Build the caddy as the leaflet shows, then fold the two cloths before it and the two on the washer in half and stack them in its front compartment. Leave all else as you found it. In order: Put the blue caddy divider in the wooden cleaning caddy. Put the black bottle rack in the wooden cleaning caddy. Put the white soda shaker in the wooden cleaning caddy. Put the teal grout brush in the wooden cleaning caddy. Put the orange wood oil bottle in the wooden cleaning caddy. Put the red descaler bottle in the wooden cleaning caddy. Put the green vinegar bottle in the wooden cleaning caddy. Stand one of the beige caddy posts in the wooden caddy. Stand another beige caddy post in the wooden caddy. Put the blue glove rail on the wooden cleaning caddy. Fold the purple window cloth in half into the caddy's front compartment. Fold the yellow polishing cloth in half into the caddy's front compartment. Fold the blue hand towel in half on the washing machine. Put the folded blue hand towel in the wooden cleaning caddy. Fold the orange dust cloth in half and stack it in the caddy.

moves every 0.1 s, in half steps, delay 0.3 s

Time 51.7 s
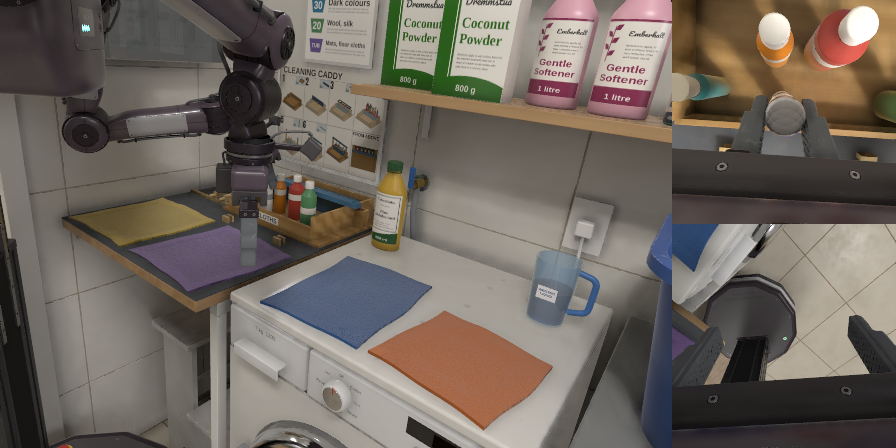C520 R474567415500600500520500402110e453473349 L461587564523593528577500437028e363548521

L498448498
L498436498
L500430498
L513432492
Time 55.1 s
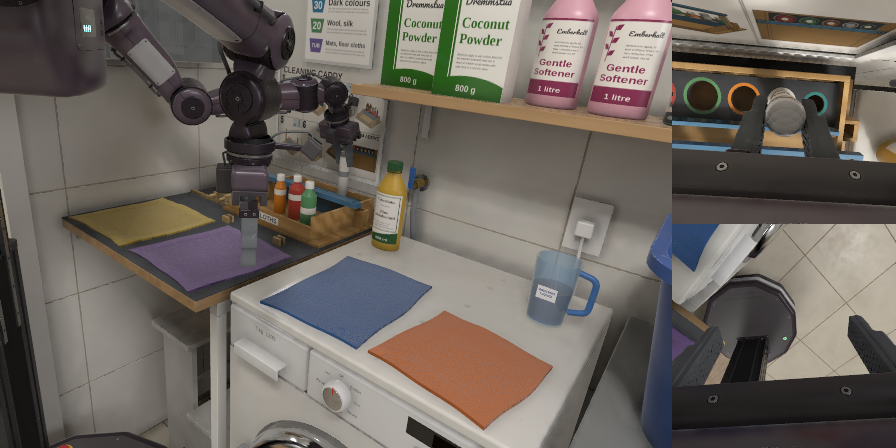C520 R474567415500600500520500402110e453473349 L513573587523593528577500437028e416531539

L498506498
L496508499
L496508499
L498508498
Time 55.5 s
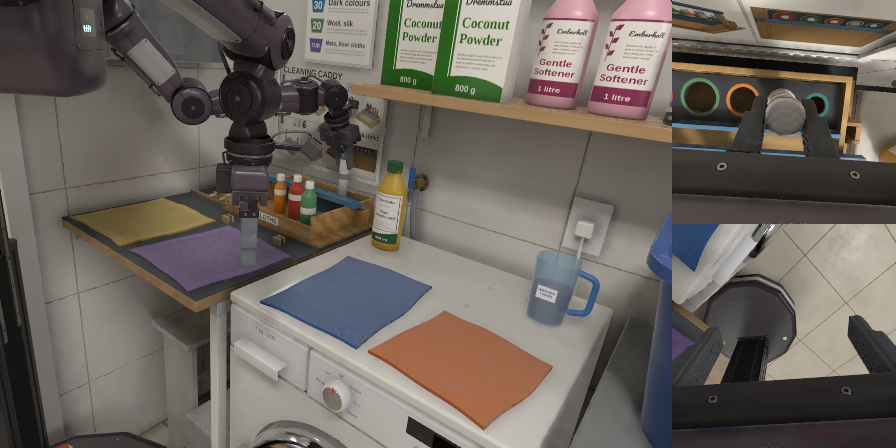C520 R474567415500600500520500402110e453473349 L513575587523593528577500437028e416531539

L498508500
L498508500
L498508498
L496508499
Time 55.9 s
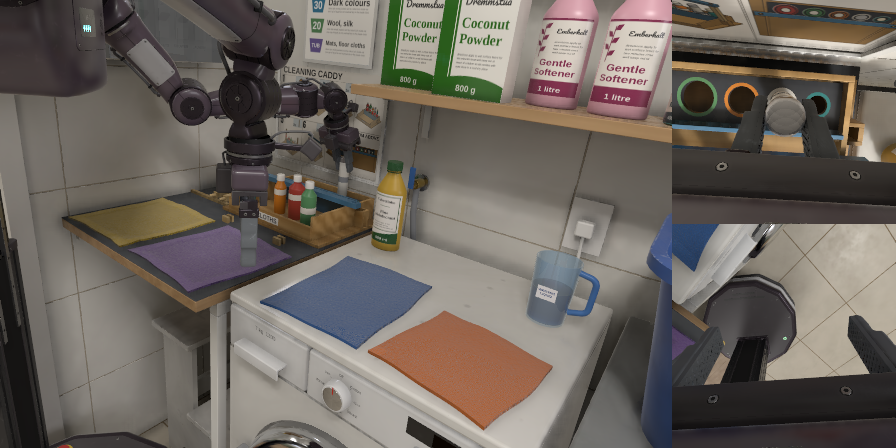C520 R474567415500600500520500402110e453473349 L513577587523593528577500437028e415531539

L496508499
L496508501
L498508500
L498508498
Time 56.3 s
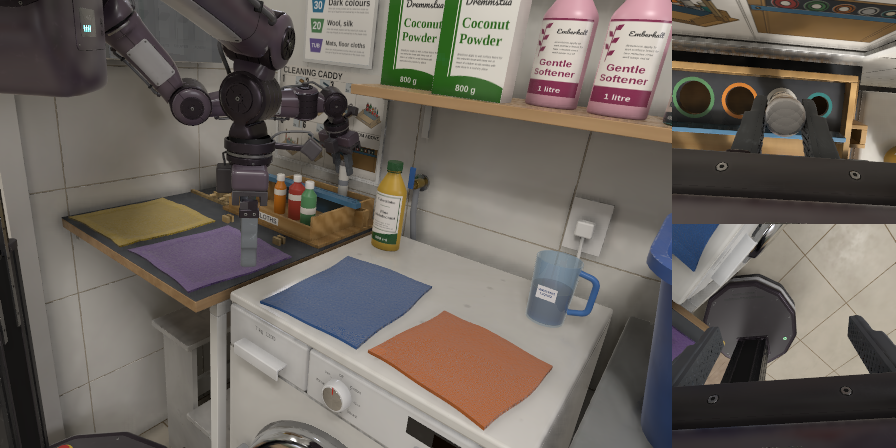C520 R474567415500600500520500402110e453473349 L513579587523593528577500437028e415531538

L498506498
L496508499
L496508499
L498508498
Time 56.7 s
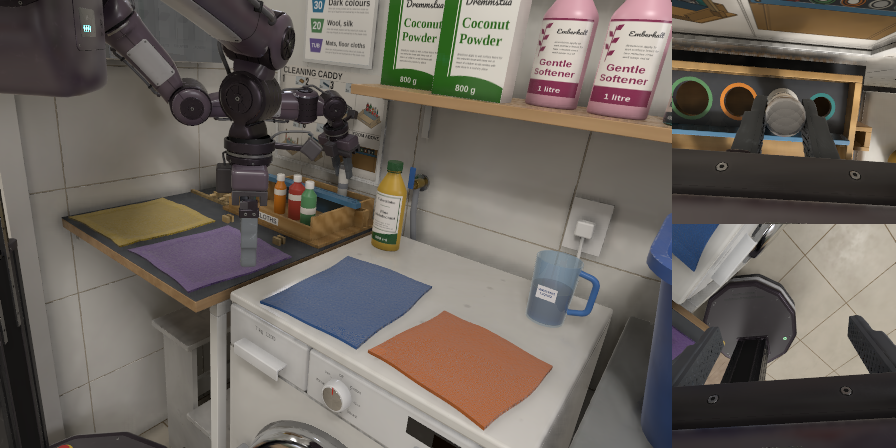C520 R474567415500600500520500402110e453473349 L513582587523593528577500437028e415531538

L498508498
L498508500e503492508
L498508500
L496506501
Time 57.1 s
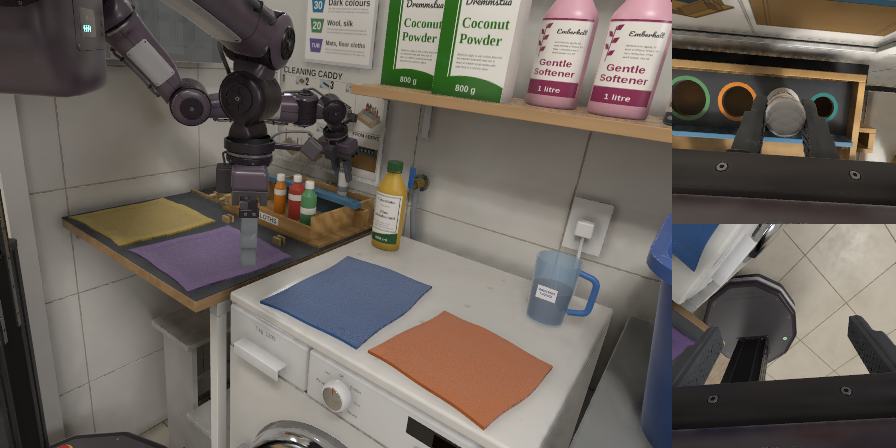C520 R474567415500600500520500402110e453473349 L513584587523593528577500437028e415531538

L498506498
L498508498
hold
L498498498
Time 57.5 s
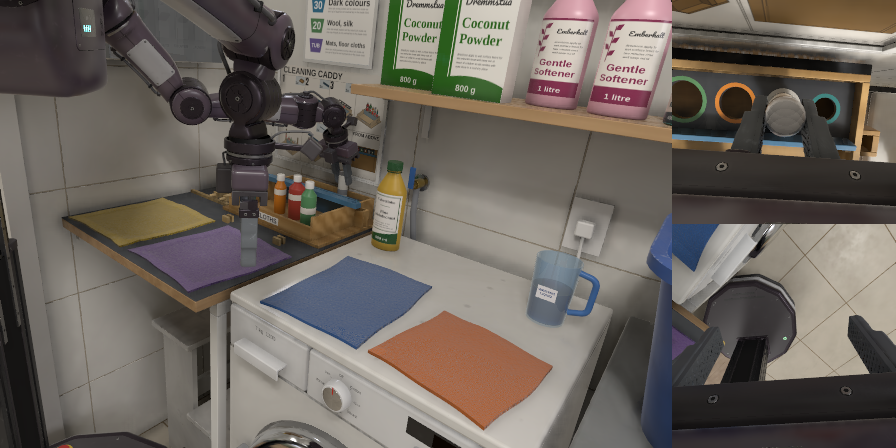C520 R474567415500600500520500402110e453473349 L513586587523593528577500437028e415531539

hold
L498498500
hold
hold
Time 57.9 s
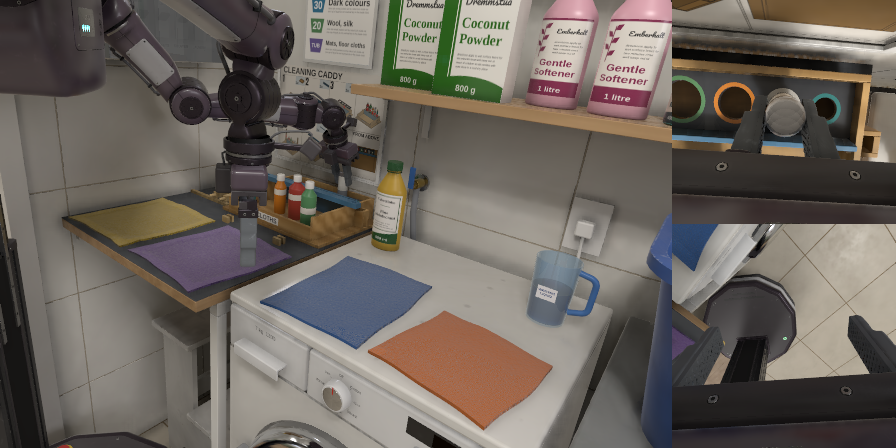C520 R474567415500600500520500402110e453473349 L513587587523593529577500437028e415531539

hold
L496498499500500500509
hold
hold
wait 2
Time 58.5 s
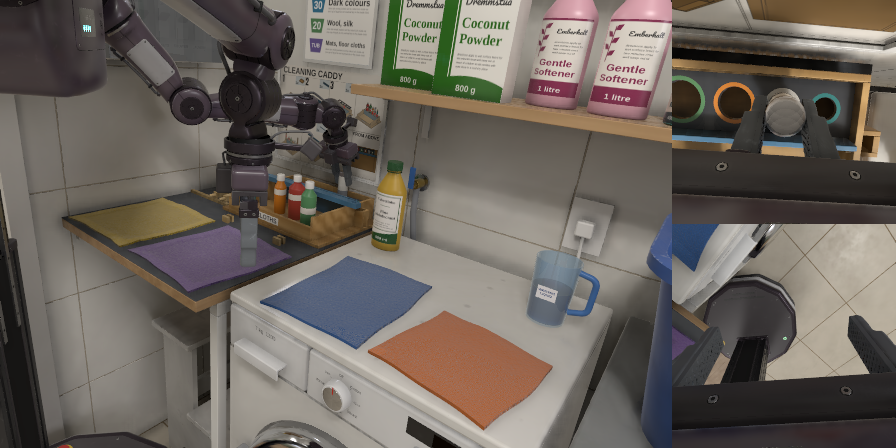C520 R474567415500600500520500402110e453473349 L513587587523593528577500437028e415531539

hold
hold
hold
L493486495
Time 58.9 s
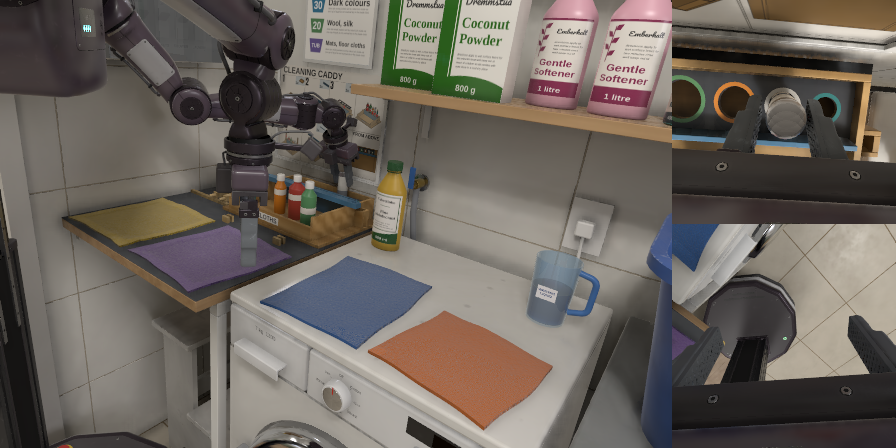C520 R474567415500600500520500402110e453473349 L513587587523593528577500437037e415531539

L491472491
L486458488
L482448482
L475440475
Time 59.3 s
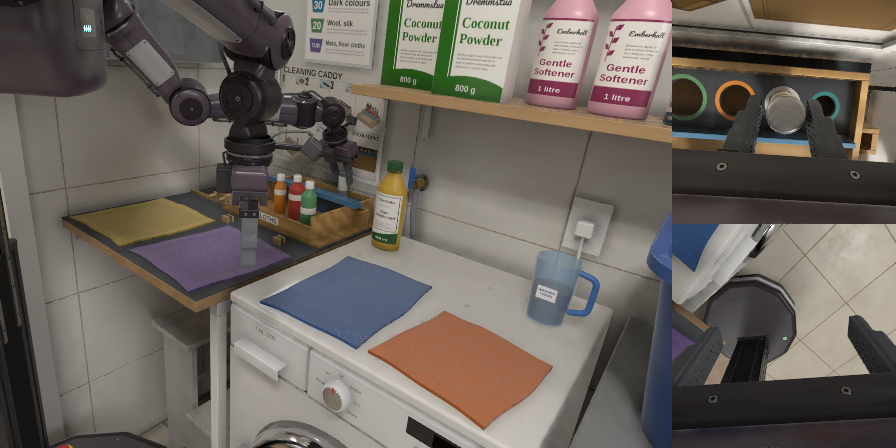C520 R474567415500600500520500402110e453473349 L512584586523593528577500437037e414532539

L462440471
L442458475
L423482484
L414496491500500500500
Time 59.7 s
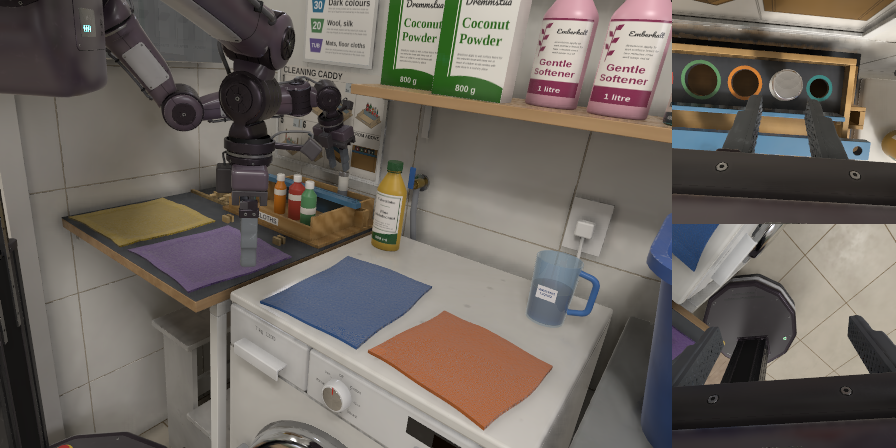C520 R474567415500600500520500402110e453473349 L507572581524593528577500437037e409536537

L414502493
L414504493
L414502493500500500497
L414502493
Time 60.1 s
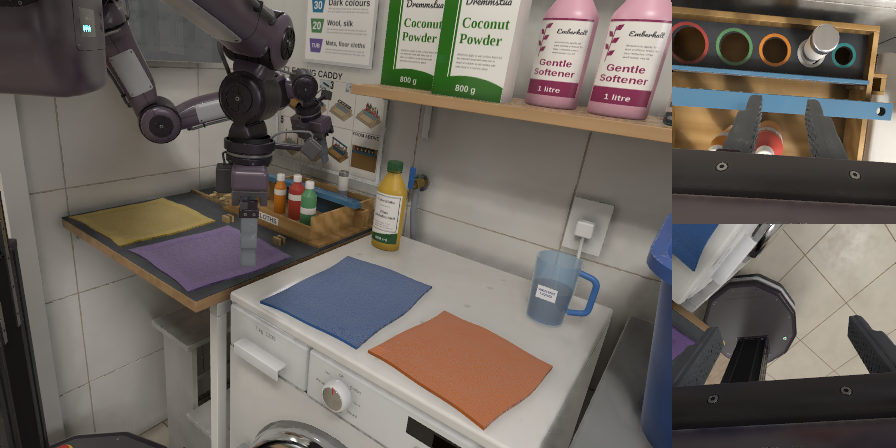C520 R474567415500600500520500402110e453473349 L492569579524593529577500437037e399542533

L414502493
L414502493
L414502491
L416502491
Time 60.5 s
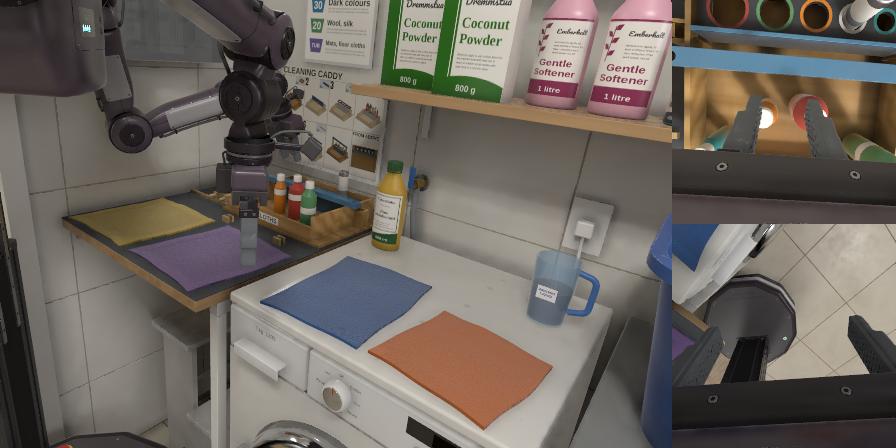C520 R474567415500600500520500402110e453473349 L473570577524593529577499436034e384548525

L419506495502498500500
L431526497
L450548501
L476562505
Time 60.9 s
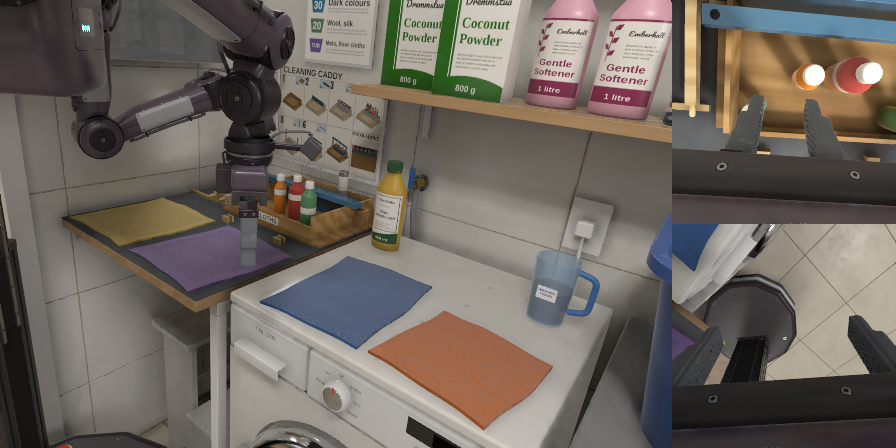C520 R474567415500600500520500402110e453473349 L454570576524593529577499437034e372550514

L499566510
L508558513
L508544513
L505530509
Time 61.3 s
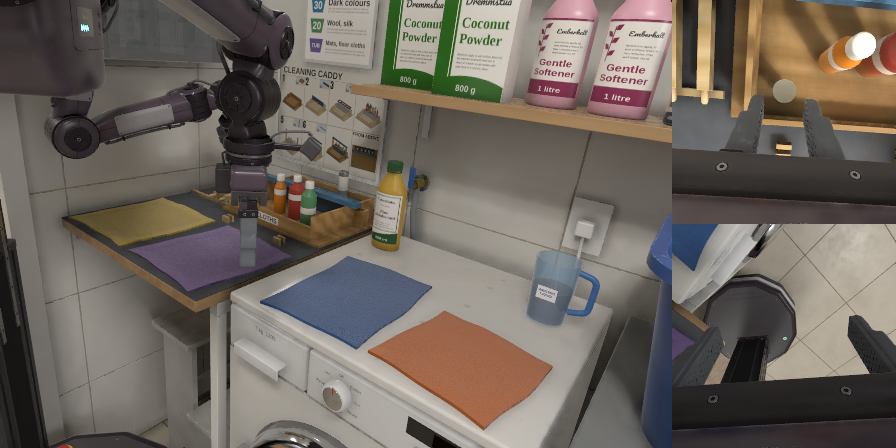C520 R474567415500600500520500402110e453473349 L446582576524592529578500437034e362549507

L503518508
L501508504
L500502500
hold
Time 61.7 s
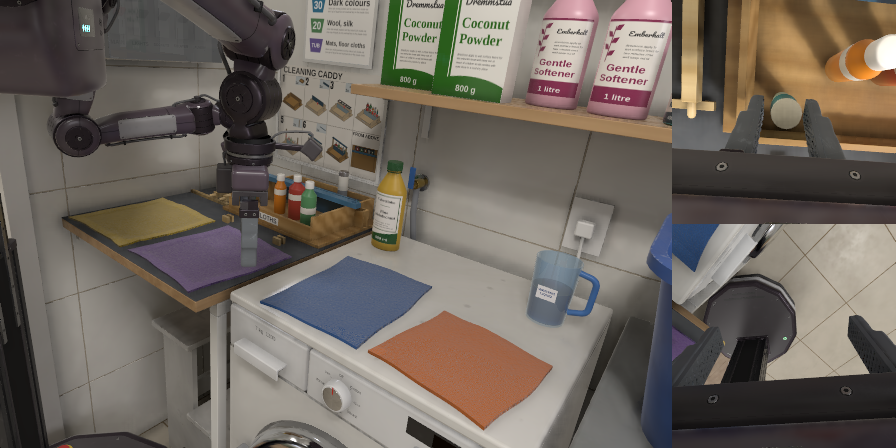C520 R474567415500600500520500402110e453473349 L448591579524593529578500437034e361549511

hold
L498498500500500500497
hold
hold
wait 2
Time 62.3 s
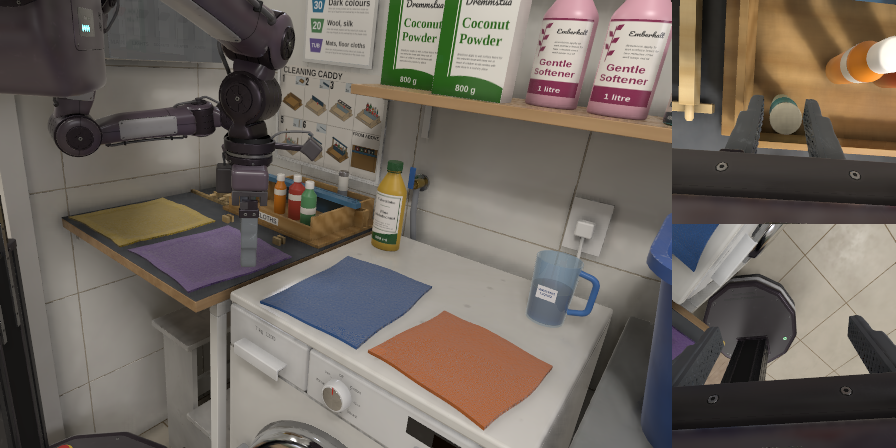C520 R474567415500600500520500402110e453473349 L448592579524592530578500437034e361549511

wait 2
L498500500500500500497
hold
L498498500500500500497
hold
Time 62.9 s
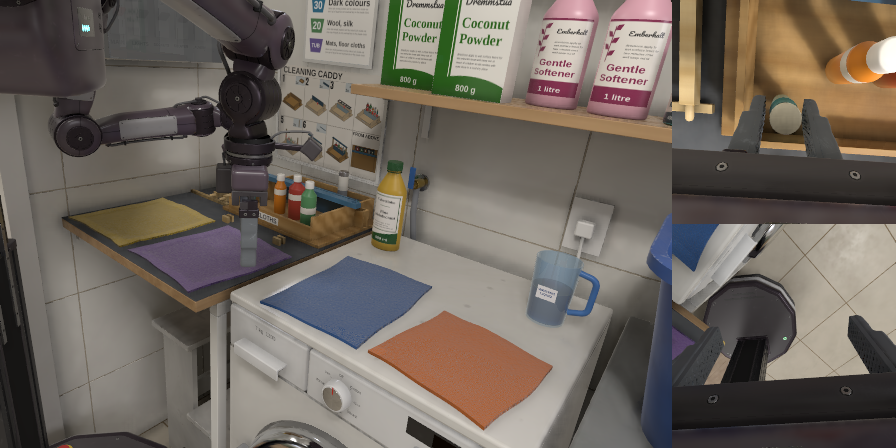C520 R474567415500600500520500402110e453473349 L448592579524592530578500437028e361549511

L498498498500500500497
hold
L496500501500500500497
hold
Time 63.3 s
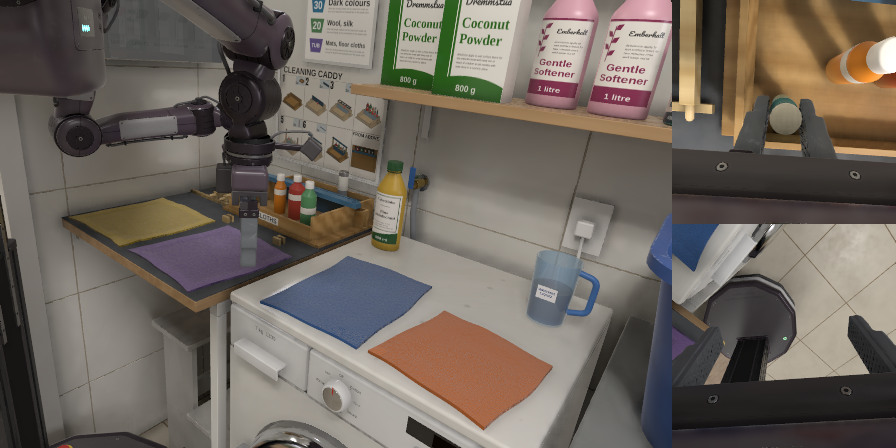C520 R474567415500600500520500402110e453473349 L448592579524593529578500437025e361549511

hold
hold
hold
hold
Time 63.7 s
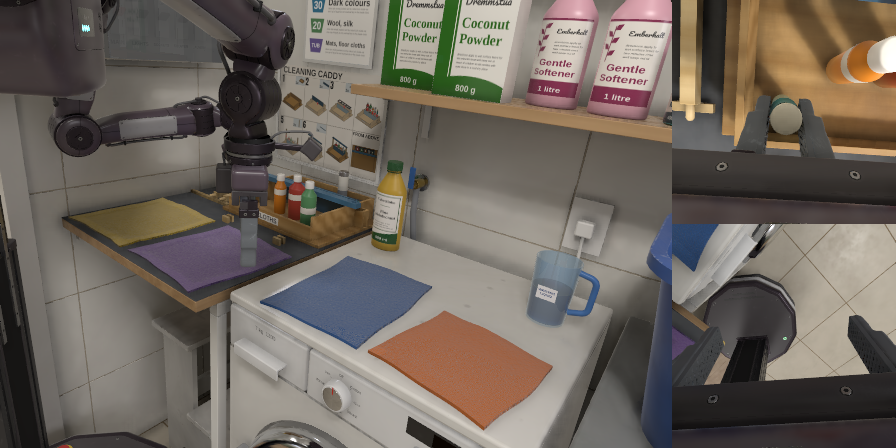C520 R474567415500600500520500402110e453473349 L448592579524593530578500437023e361549511

hold
hold
L500502500
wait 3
L498490500
L498478500
L498462500
L498450498
L498436500
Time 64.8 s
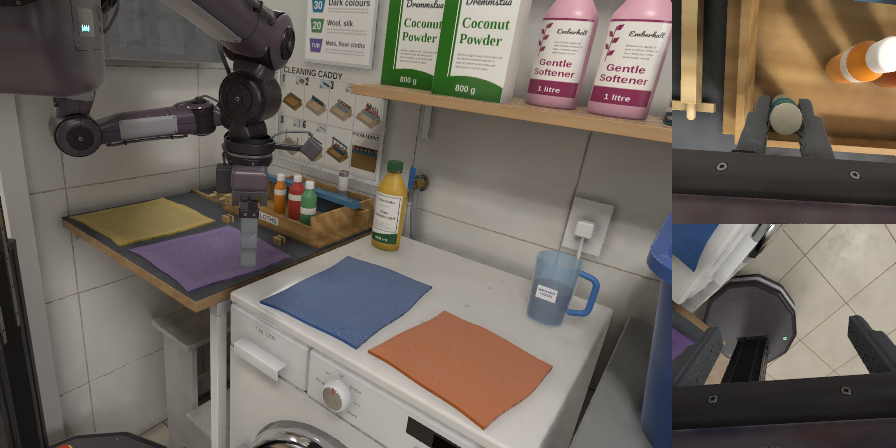C520 R474567415500600500520500402110e453473349 L448590579524593529578500437023e361549511

L498430502
L509432509
L521440521
L535462536
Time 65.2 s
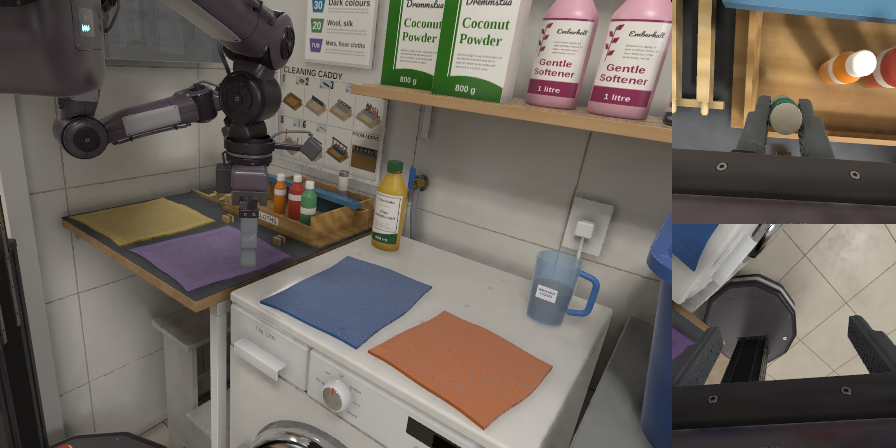C520 R474567415500600500520500402110e453473349 L448576579524593529578500437023e367550509

L544484547
L549494550
L553498548
L557498537
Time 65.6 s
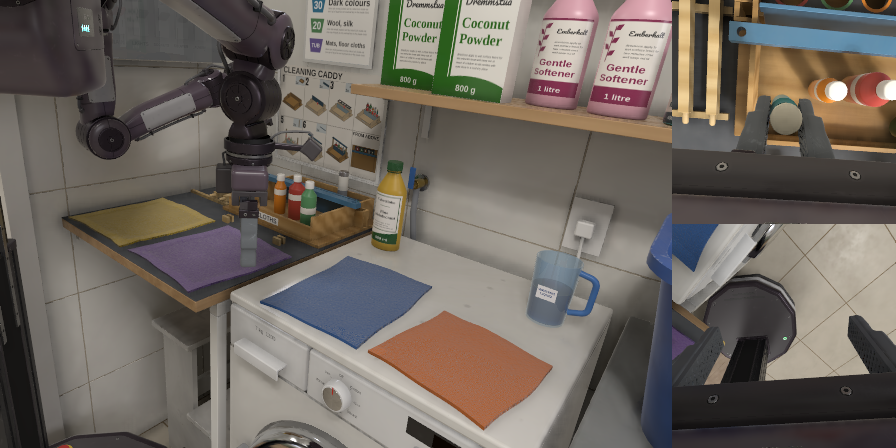C520 R474567415500600500520500402110e453473349 L454568585524593529578500437023e375550513

L561498522
L562498498
L564496478
L562496466
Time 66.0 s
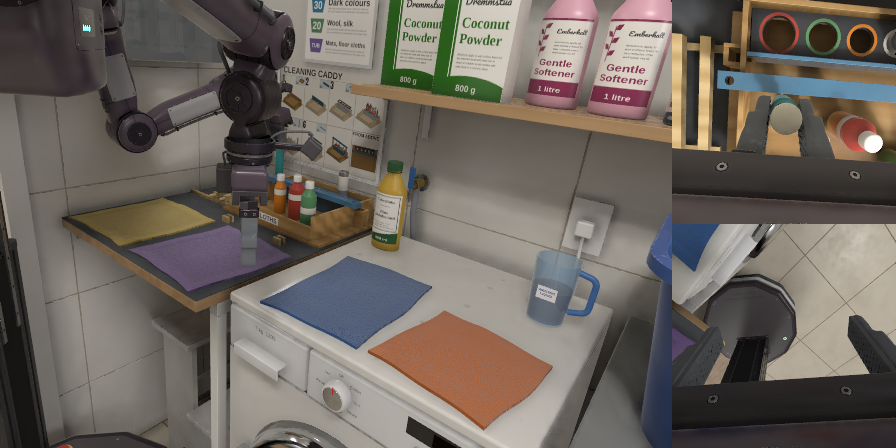C520 R474567415500600500520500402110e453473349 L467568594523593529578500437023e386548525

L557498458
L557498456
L557496458
L557498458
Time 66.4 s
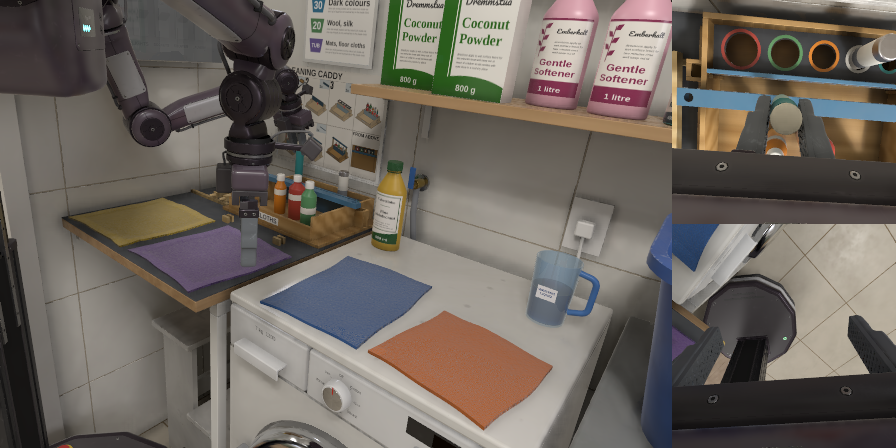C520 R474567415500600500520500402110e453473349 L484568588523593530578500437023e394544532

L557498458
L559498458
L559498460
L560498468
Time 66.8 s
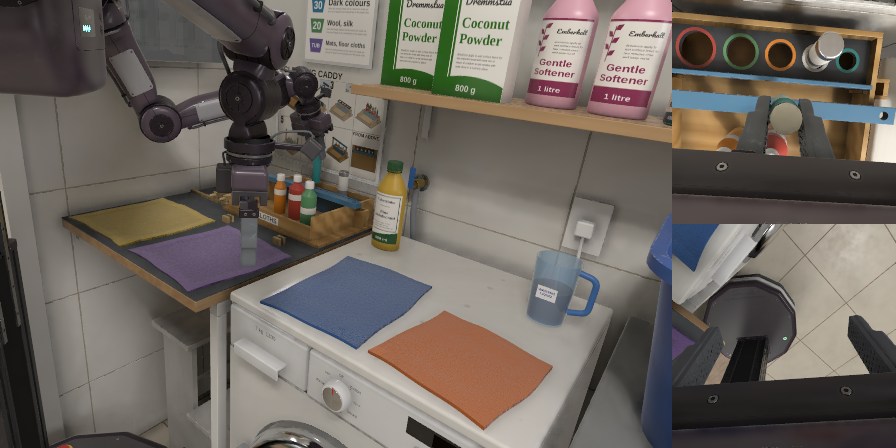C520 R474567415500600500520500402110e453473349 L495568580523593530578501437023e399542534

L564496480
L561496506
L556500529
L541510537
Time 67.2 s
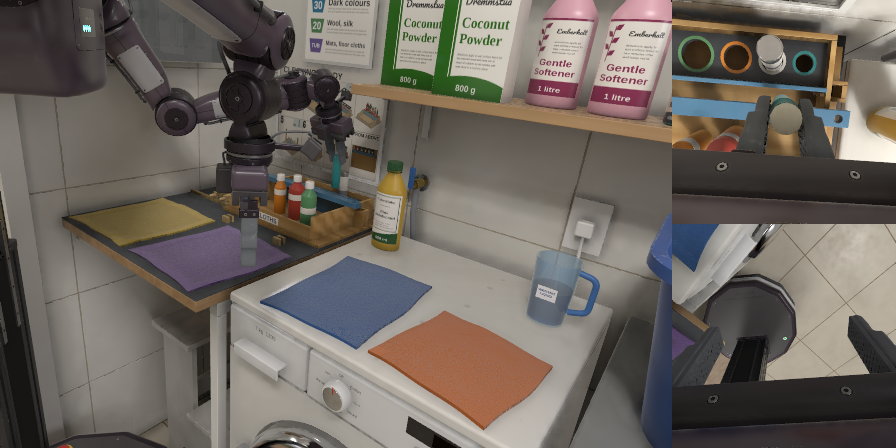C520 R474567415500600500520500402110e453473349 L509568572523593530578501437023e408537535

L526522531
L511532519
L499534506
L496528499
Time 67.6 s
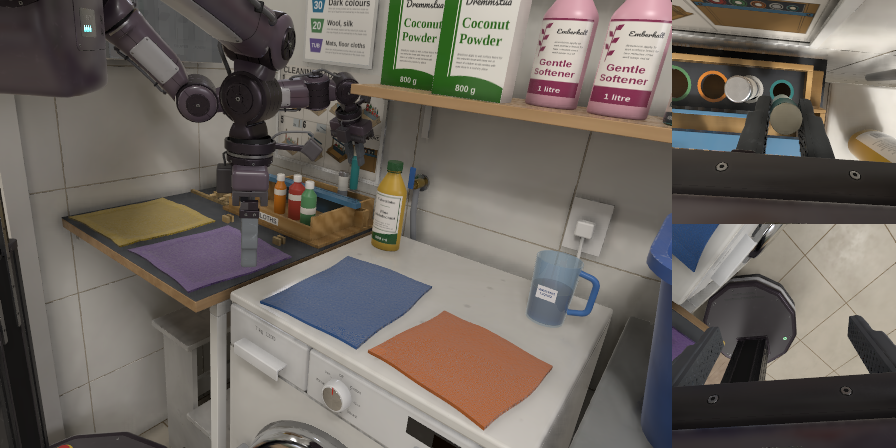C520 R474567415500600500520500402110e453473349 L521570578523593530578500437023e420528536

L496520499
L498508498
hold
hold
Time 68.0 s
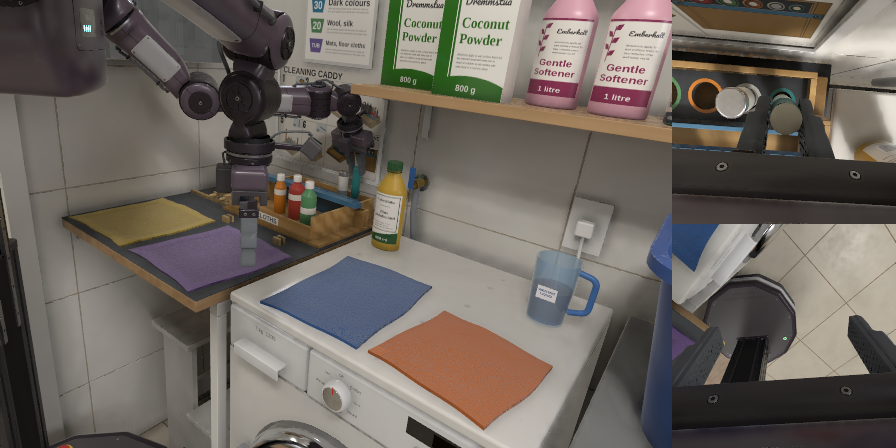C520 R474567415500600500520500402110e453473349 L522577579524593529578500437023e422527537

hold
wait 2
L494496501
hold
hold
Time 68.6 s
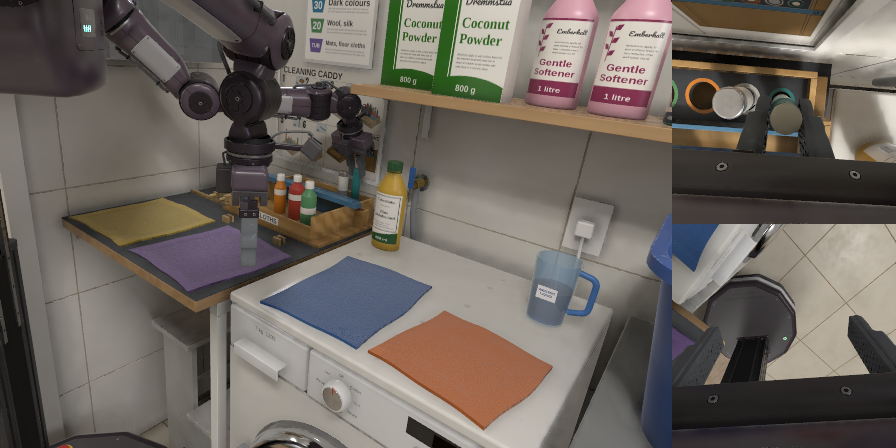C520 R474567415500600500520500402110e453473349 L522578579524593530578500437023e422527537

hold
L498500498
L498504498
L498508498
L498508500
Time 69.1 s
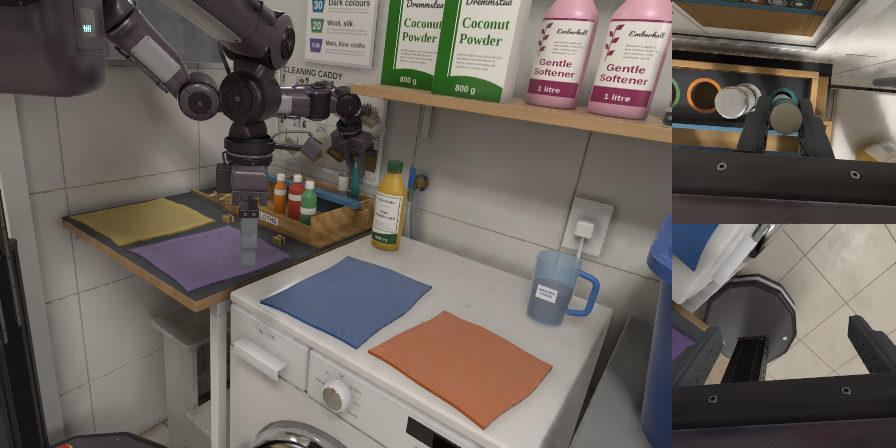C520 R474567415500600500520500402110e453473349 L522577579524593530578500437023e421527537

L498506500
L498508498
L496508499
L496508501
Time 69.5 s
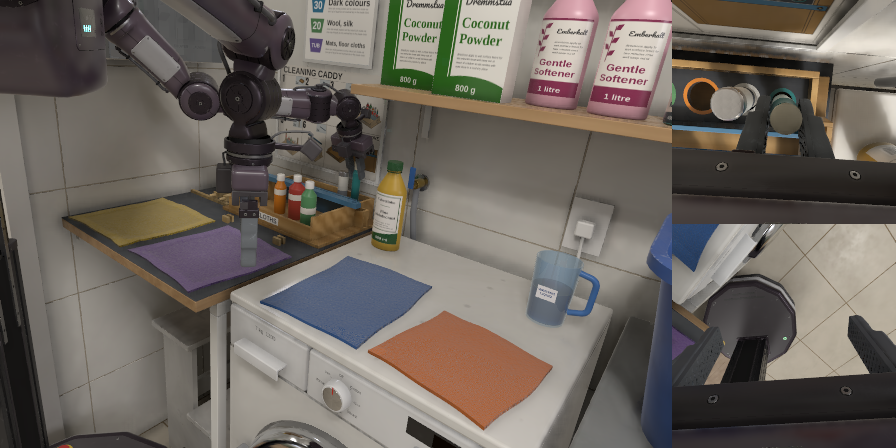C520 R474567415500600500520500402110e453473349 L522580579524593530578500437023e422527536

L496508501
L498508498
L498508498
L498508500
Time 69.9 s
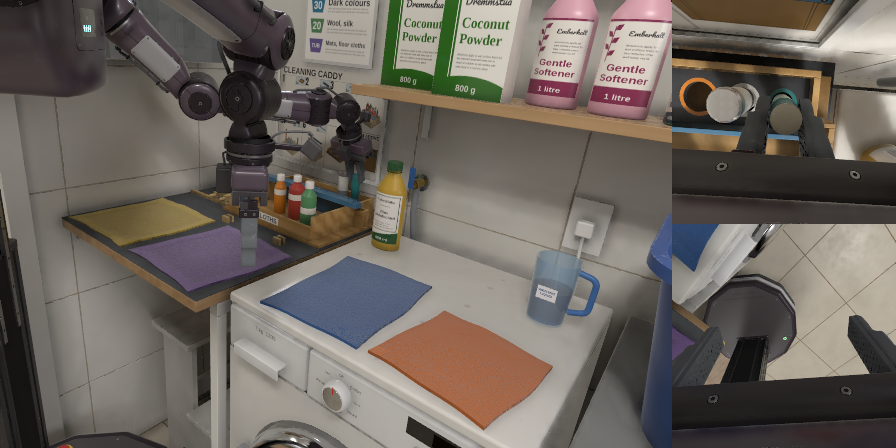C520 R474567415500600500520500402110e453473349 L522582579524593530578500437023e422527536

L496508501
L496508499
L496508499
L498508498
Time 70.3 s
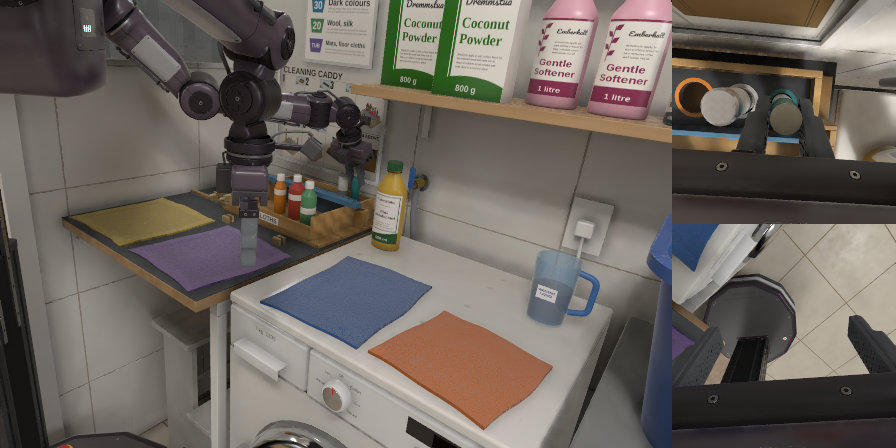C520 R474567415500600500520500402110e453473349 L522584579524593530578500437023e422527536

L498508498
L496508499
L496508499
L496508501
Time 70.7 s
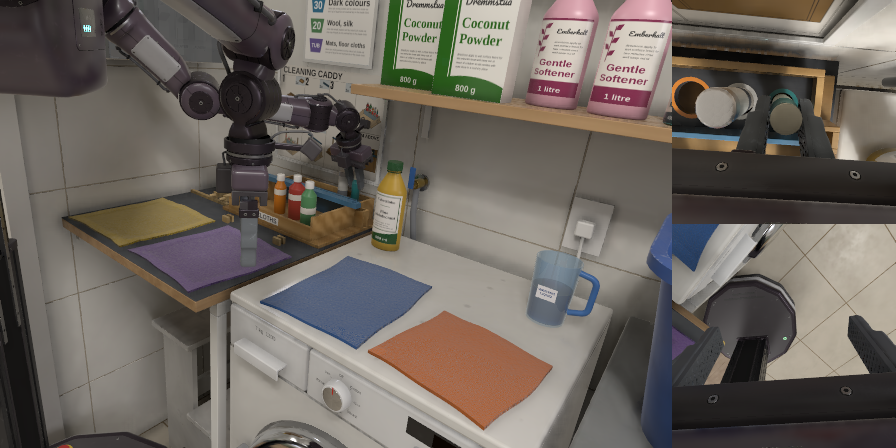C520 R474567415500600500520500402110e453473349 L522587579524593529578500437023e422527536

L498506500
L496508499
L496508499
L496508499
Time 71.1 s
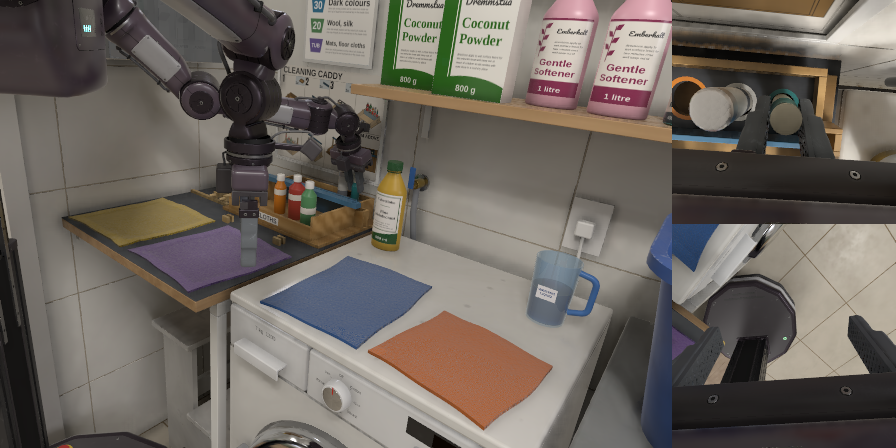C520 R474567415500600500520500402110e453473349 L522589579524593530578500437023e423526536

L498508498
L496510499
hold
L496506499
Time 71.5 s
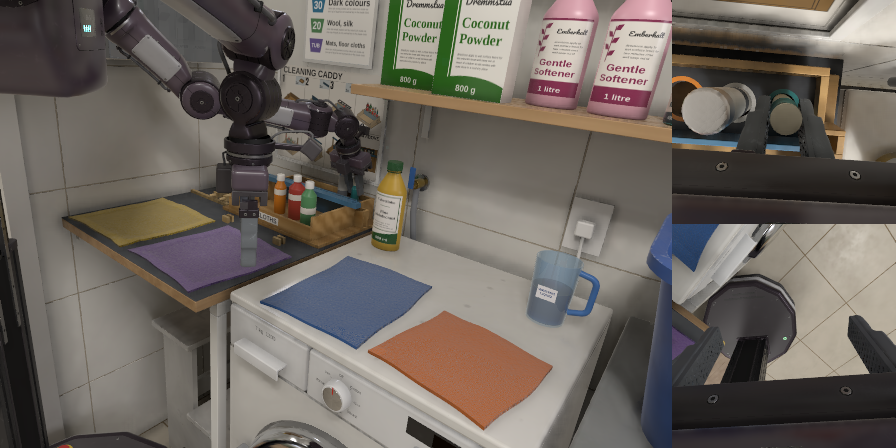C520 R474567415500600500520500402110e453473349 L522591579524593530578500437023e423526536

hold
L496498501
hold
hold
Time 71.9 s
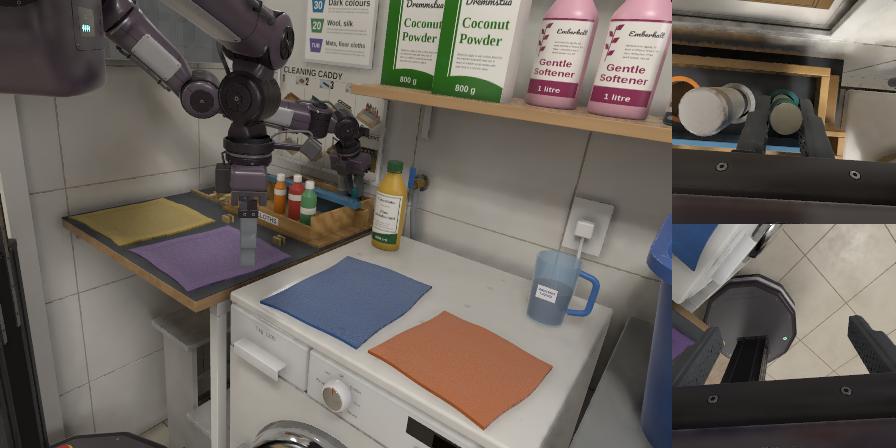C520 R474567415500600500520500402110e453473349 L522592579524592530578500437023e423526535

L496498499
hold
hold
L496498499500500500510
hold
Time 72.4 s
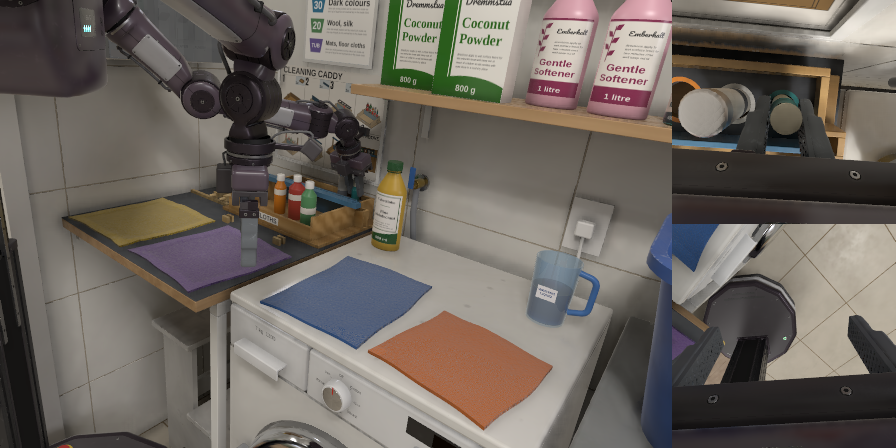C520 R474567415500600500520500402110e453473349 L522592579524593530578500437023e423526535

hold
hold
hold
hold
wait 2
